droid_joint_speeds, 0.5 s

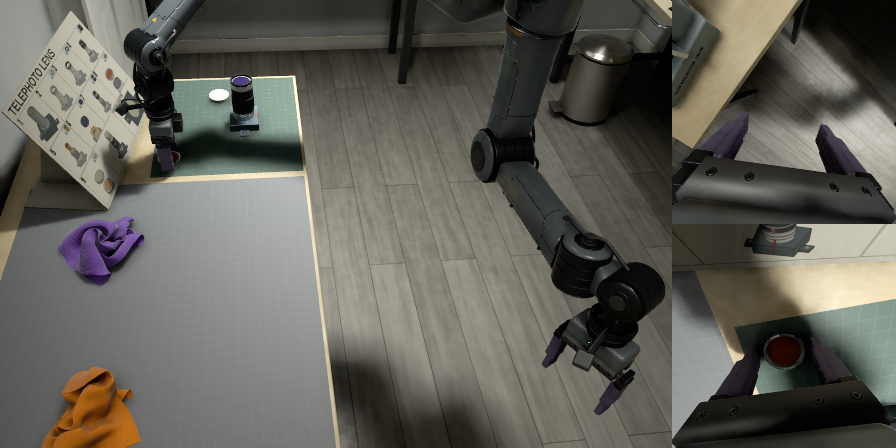R joints 58 31 -97 45 -53 -3 -53, 522 -350 19, 0 0 -100, -38 -93 0, 71. L joints 2 -2 73 102 27 -97 87, 152 622 127, 12 4 -99, 12 -99 -3, 94. Torso joints 599. Base. Camera 773 876 1008, -36 -60 -71, -87 49 4

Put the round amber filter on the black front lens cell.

[0.01, 0.02, -0.01, 0.04, 0.00, 0.00, -0.03, 0.54, 0.00, 0.00, 0.00, 0.00, 0.00, 0.00, 0.00, 0.00, 0.000, 0.000, 0.000, 0.000]
